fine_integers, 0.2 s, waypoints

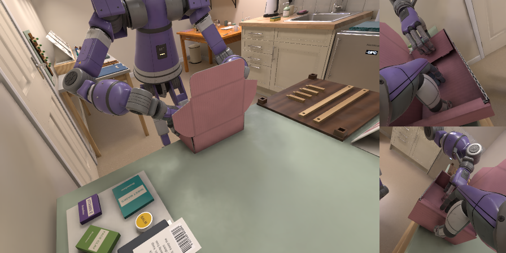R 432 -93 840, -1 15 -99, -6 99 15, 42, tips 15 19 124, 21 75 125, 4 76 125, -13 76 121. L 430 66 797, 0 -1 -100, -20 98 -1, 48, tips 15 -15 124, 21 -78 125, 3 -78 125, -13 -78 121. Base. Camera 1016 -284 1261, -78 29 -56, 43 89 -14
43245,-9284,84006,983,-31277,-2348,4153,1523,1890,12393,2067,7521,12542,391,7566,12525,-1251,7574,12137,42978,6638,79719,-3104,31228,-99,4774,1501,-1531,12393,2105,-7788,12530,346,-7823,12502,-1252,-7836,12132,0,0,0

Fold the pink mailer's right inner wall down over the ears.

43274,-9035,81956,978,-31329,-1080,4104,1539,1885,12391,2069,7495,12545,391,7392,12514,-1248,7533,12199,42837,6692,79150,-3098,31267,-51,3266,1600,-1958,12365,2095,-7611,12528,341,-7837,12507,-1253,-7838,12128,-9,-3,-1
